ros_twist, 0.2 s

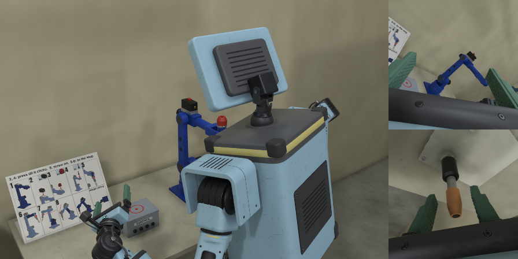R 311 -593 121, 24 -36 -90, 84 54 1, 52. L 406 301 417, 66 -72 19, -68 -47 56, 110. Base. Camera -490 1024 1133, 56 -73 -39, -80 -61 -1

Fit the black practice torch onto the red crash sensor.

right_twist: {linear: {x: 0.025, y: -0.029, z: -0.086}, angular: {x: 0.00, y: 0.00, z: 0.00}}
right_gripper: {position: 0.052}
left_twist: {linear: {x: 0.000, y: 0.000, z: 0.000}, angular: {x: 0.00, y: 0.00, z: 0.00}}
left_gripper: {position: 0.110}
cmd_vel: {linear: {x: 0.000, y: 0.000}, angular: {z: 0.00}}
